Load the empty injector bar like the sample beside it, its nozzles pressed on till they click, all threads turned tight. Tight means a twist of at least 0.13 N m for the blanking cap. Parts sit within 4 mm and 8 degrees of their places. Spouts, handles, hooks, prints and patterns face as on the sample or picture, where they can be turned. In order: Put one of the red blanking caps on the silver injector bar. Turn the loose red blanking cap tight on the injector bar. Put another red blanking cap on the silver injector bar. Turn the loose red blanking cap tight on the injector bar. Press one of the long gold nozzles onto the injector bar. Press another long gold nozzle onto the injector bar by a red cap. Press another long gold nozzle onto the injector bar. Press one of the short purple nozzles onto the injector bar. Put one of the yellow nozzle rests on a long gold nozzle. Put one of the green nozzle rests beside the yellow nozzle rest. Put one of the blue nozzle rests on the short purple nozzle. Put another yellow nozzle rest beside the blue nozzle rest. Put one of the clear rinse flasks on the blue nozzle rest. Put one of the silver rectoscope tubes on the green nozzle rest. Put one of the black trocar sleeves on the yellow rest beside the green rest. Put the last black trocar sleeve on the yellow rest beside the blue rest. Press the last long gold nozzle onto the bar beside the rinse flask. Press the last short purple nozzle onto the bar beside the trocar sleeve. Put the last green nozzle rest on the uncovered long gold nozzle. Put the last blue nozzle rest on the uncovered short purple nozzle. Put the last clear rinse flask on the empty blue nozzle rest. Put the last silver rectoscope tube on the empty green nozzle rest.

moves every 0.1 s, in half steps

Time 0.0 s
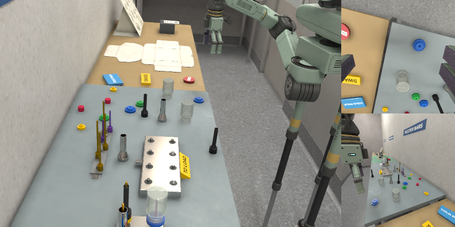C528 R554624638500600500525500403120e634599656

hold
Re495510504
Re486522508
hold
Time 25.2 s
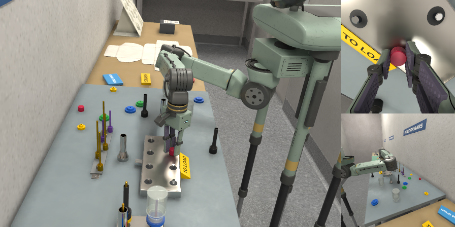C528 R515666498500600500439500579022e509620587

R500500500500608500500
R500500500500606500500e510464503
R499500498500606500500
R500500500500608500500e512460503
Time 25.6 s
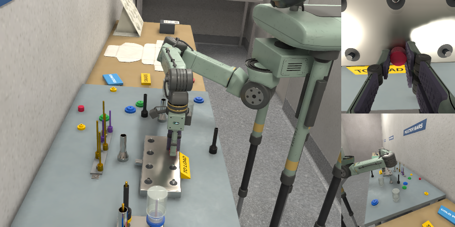C528 R515666498500600500512500599022e511613588

R498500501500606500500
R498500501500608500500e515458504
R498500501500608500500e507480500
R498500501500606500500e502496499
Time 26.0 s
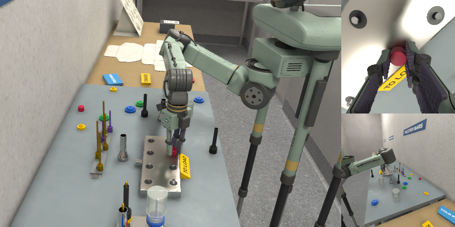C528 R515666498500600500580500560022e513606588

R498500501500606500500
R498500501500604500500e500502500
R498500501500608500500
R498500501500608500500e497508500
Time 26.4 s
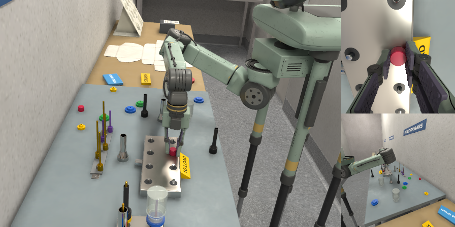C528 R515666498500600500599500487022e513605589

R498500501500608500500
R498500501500606500500e498504501
R498500501501608502500e498504501
R500500500500606500500
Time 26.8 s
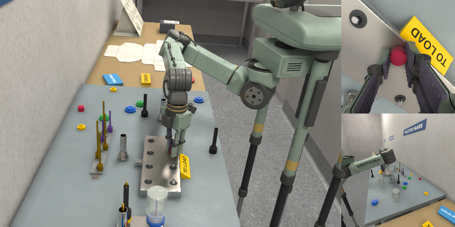C528 R515666498500600500561500421022e513606589

R501500502500608500500e500504500
R501500502501608502500
R501500502500608500500e497508500
R501500502500604500500
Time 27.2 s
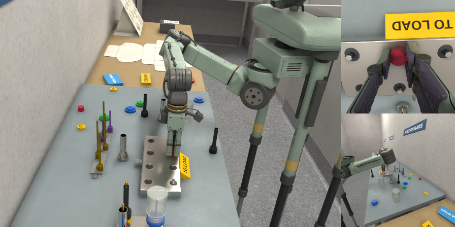C528 R515666498500600500487500401022e513606589

R500500500500608500500e499502498
R500500500500606500500e500502500
R500500500500608500500
R500500500500608500500
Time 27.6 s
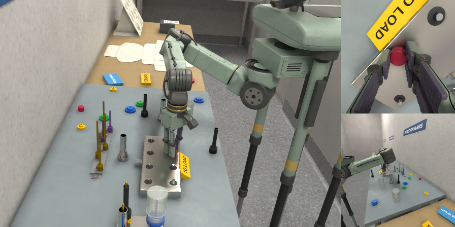C528 R515666498500600500421500439022e514605589

R500500500500600500500
R500500500500564500500
R500500500500524500500
hold
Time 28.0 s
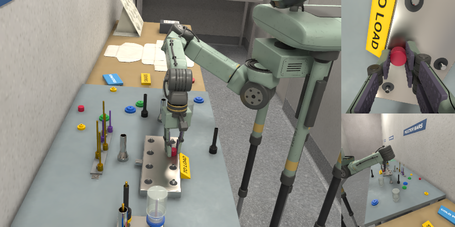C528 R515666498500600500404500473022e516600589

hold
R500500500500500500511
hold
hold
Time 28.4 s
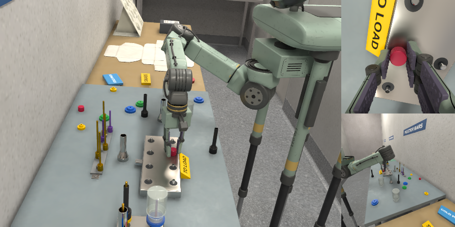C528 R515666498500600500404500473029e516600589

hold
R500500500500492500500
R500500500500454500500e493514500
R500500500500412500500
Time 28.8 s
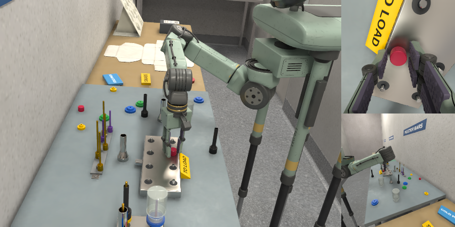C528 R515666498500600500412500452033e515602589

R500500500500390500500e484540499
R500500500500386500500
R498500501500386500500
R500500500500386500500e486538495
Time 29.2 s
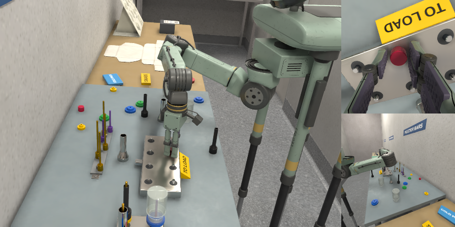C528 R515666499501600500476500403033e512611589

R500502500501386502500
R500500500501388502500
R500500500500390500500e491534494
R499500498502386499500
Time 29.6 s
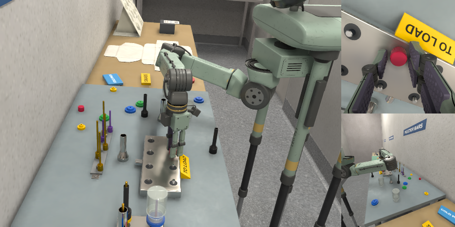C528 R515666499500600500556500417033e509619588

R500500500500388500500e499500496
R500500500500388500500e501494502
R498500501501388502500e500500503
R499500498500388500500e501494502
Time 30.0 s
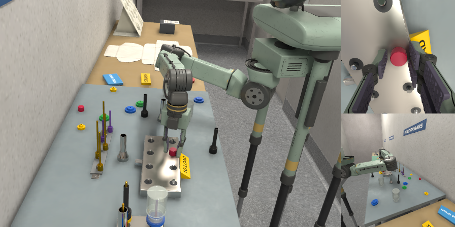C528 R515666498500600500599500485033e509620587

R499500498500386500500e500498500
R500500500500388500500e498508497
R502500499500388500500e501496502
R500500500500386500500e500500500
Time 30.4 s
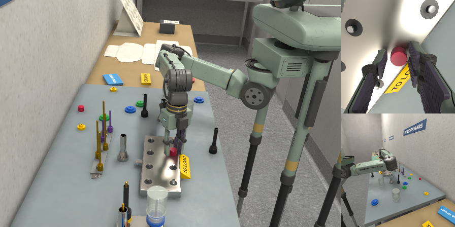C528 R515666498500600500578500562033e509620587

R500500500500386500500e497512500
R500500500500386500500e501496502
R502500499500388500500e500500500
R502500499500388500500e498508497
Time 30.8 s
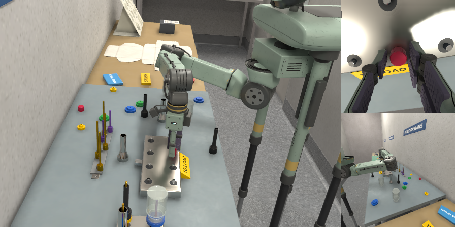C528 R515666498500600500506500600033e509620587

R500500500500386500500e501498504
R500500500500388500500e500500507
R501500502500390500500e501498502
R500500500500396500500e502492503
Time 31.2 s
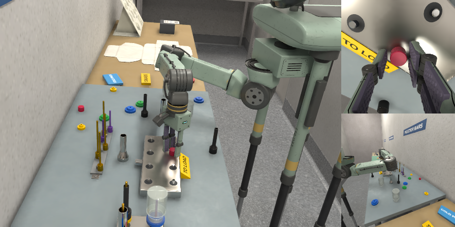C528 R515666498500600500438500579033e509620587

R500500500500434500500
hold
hold
R500500500500500500467
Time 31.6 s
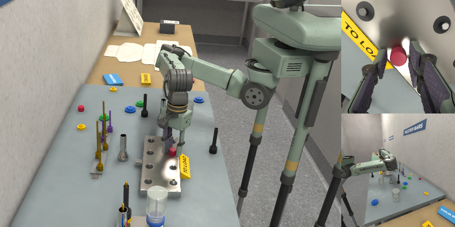C528 R515666498500600500418500558033e509620587

hold
hold
hold
R500500500
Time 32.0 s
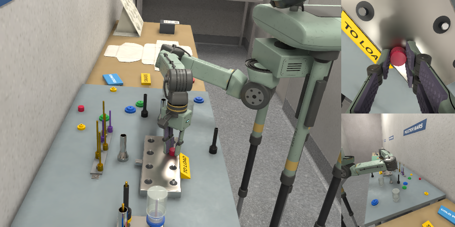C528 R515666498500600500418500558022e509620587

hold
hold
hold
hold
hold
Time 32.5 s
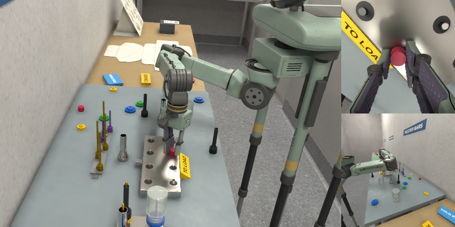C528 R515666498500600500418500558022e509620587

R500500500500546500500e505480504
R500500500500592500500
R500500500500610500500e510464507
R500500500500610500500
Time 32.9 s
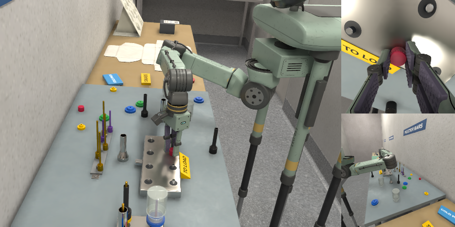C528 R515666498500600500458500591022e510615588

R500500500500614500500e514458505
R499500498500614500500
R500500500500610500500e515458504
R500500500500612500500e506486501
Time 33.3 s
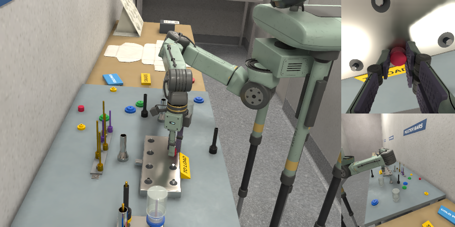C528 R515666498500600500538500592022e513606589

R500500500500614500500
R500500500500612500500e499502498
R498500501500612500500e499502498
R498500501500614500500
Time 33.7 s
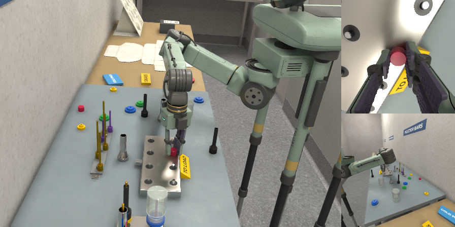C528 R515667498500600500594500534022e513606589

R498500501501612502500e499502498
R498500501500612500500
R498500501500610500500e497508500
R498500501501614502500
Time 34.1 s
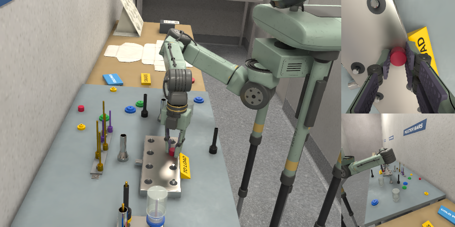C528 R515667498500600500589500455022e513606589

R498500501500614500500e498506501
R498500501500612500500
R500500500500612500500e500500500
R500500500500612500500e499502498
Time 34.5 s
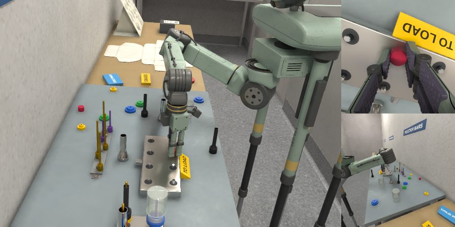C528 R515667498500600500528500404023e513606589

R500500500500614500500e502496499
R498500501499608498500e500506503
R498500501499570498500
R498500501500528500500
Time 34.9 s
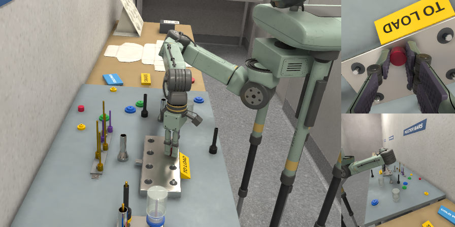C528 R515667498501600500460500408022e513607589

hold
hold
R500500500500502500516
hold
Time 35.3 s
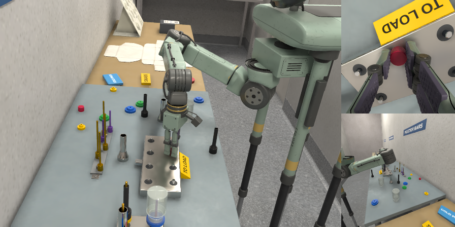C528 R515667498500600500458500409022e513606589

hold
hold
hold
hold
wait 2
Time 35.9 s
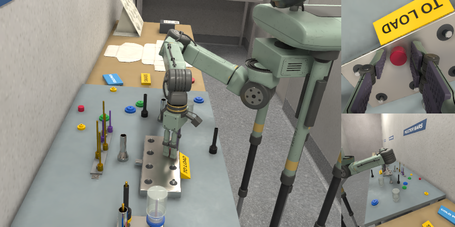C528 R515667498500600500457500410038e513606589

R501476502
R495456506500496500500
R474458532500486500500
R452472559500476500500
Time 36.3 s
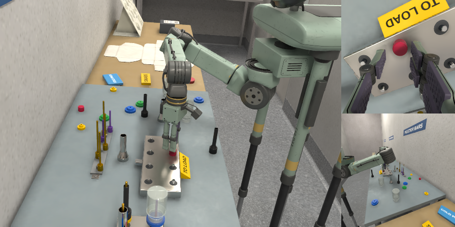C528 R513660501500600500461500408038e515605591

R436484578500466500500
R434492582500460500500
R431498584502454499500e524536559
R431500584503450500500e527526552
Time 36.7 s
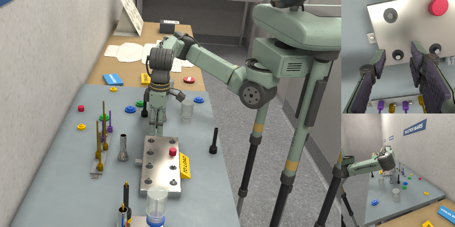C528 R499658518501600499489500401038e520613605

R430500583501446502500e534500545
R426500581501442502500e530502540
R425500576501440502500e524498529
R421502574500438500500e520492520
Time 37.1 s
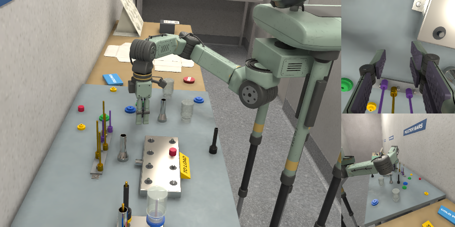C528 R483658536501600500530500405038e526614613

R418500571501438502500e511498512
R416500568501438502500e497516502
R412502563501438502500e491514494
R410502560501436502500e493488488
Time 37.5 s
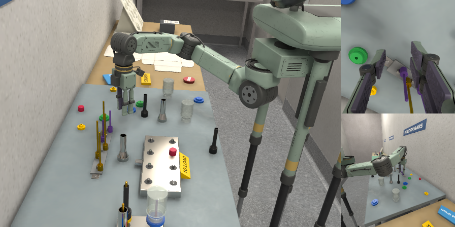C528 R466658550501600500568499427038e526615614

R408500557501438502500e486486478
R407498552500442503500e476500471
R404502549500446503500e466510461
R402504549501446502500e463510450
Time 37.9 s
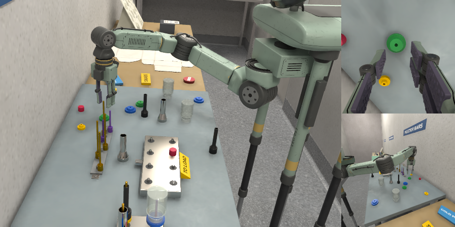C528 R446658563501600500593499462038e521615608

R404508545502452503500e458508441
R410512543501458504500e458508437
R422518536500466503500
R434526529501474502500
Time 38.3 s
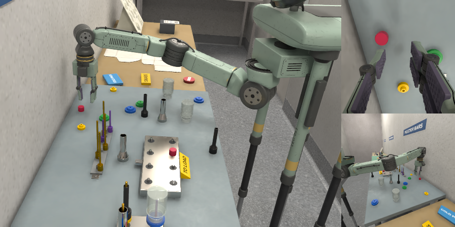C528 R429660572501600499599499490038e513617595

R458530517502484503500
R478530507502490503500
R491520502
R496506498501498502500
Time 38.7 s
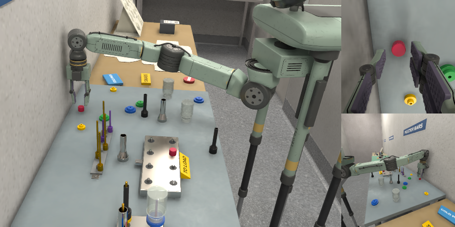C528 R422666575500600500600500501038e509620589

hold
hold
R502518499
R503534500
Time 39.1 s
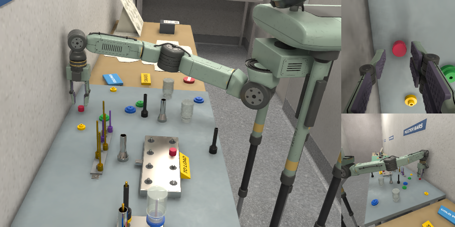C528 R421667575500600501600500501038e509621589

R501538502498500501500
R500526500
R502514499
hold
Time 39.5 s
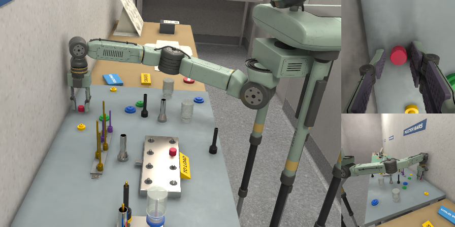C528 R422673575499600500600501501038e510624592

hold
hold
R500498500500500500462
hold
R500500500
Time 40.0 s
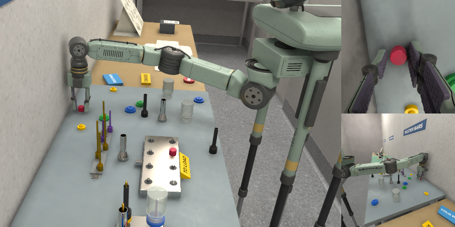C528 R422673575499600500600501501029e510624592

hold
hold
hold
hold
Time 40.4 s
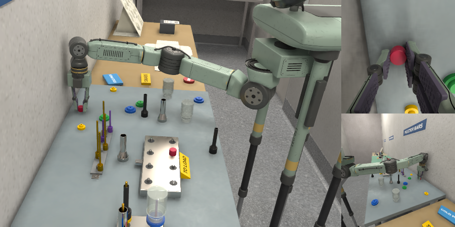C528 R422673575499600500600501501022e510624592

hold
hold
hold
R503476498500496500500
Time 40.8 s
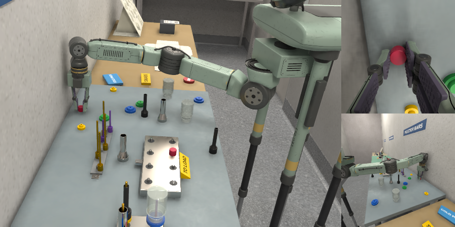C528 R422673575499600500600501502022e510624592

R512452493500488500500e506470505
R537440480500476500500e520464530
R564444465500466500500e532470553
R584458452499458498500e540480563
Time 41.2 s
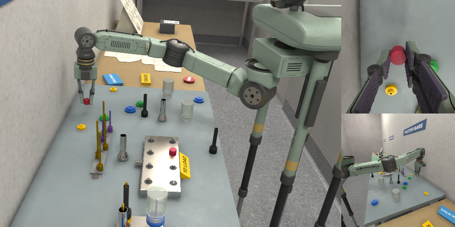C528 R431661569498600500598502521022e514618598

R595472446500452497500
R596486445500446497500
R598492444498442497500
R600496443498436497500e526498535
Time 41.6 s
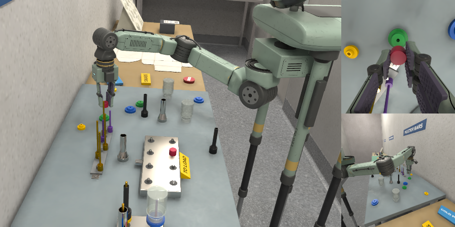C528 R452658558499600500582501558022e522617610

R598498441499432498500e529478528
R598500437499430498500e524474519
R592502433500430497500e509494508
R588500427500428497500e496506498
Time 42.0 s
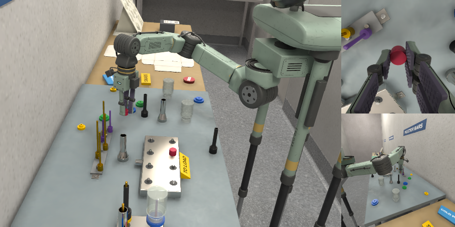C528 R472658544499600500543500590022e527614615

R582500423499426498500e486510488
R580500417499424498500e479510478
R575500414499424498500e470510467
R569500408499424498500e463504450
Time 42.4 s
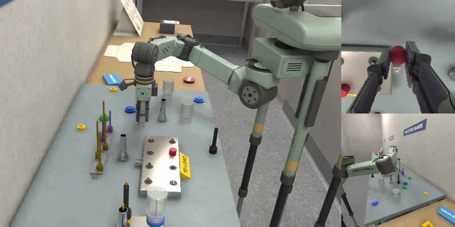C528 R489658527499600500489500599022e523615610

R562500406500428497500e464484442
R557500400499428498500e465474434
R550500400499430498500e462482423
R545500396499432498500e458494411
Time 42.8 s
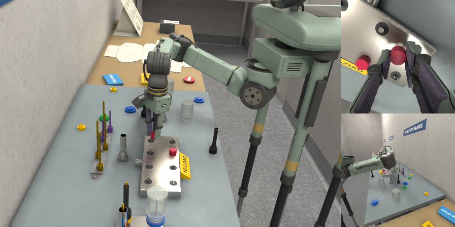C528 R500658505501600500439500580022e515611596

R540500393498434501500e458506404
R538500394498440501500e464508402
R538502394497444500500e470506397
R535504396499448498500e479504398
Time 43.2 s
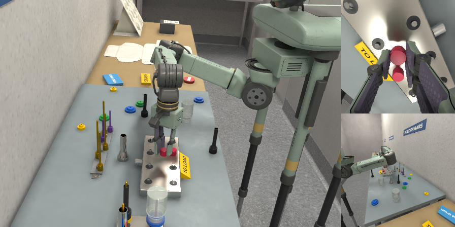C528 R507658485500600500414500550022e507612574

R534506399500454500500e486502398
R532506409498462501500e492504406
R527508422498470501500e496506425
R518514447497480500500
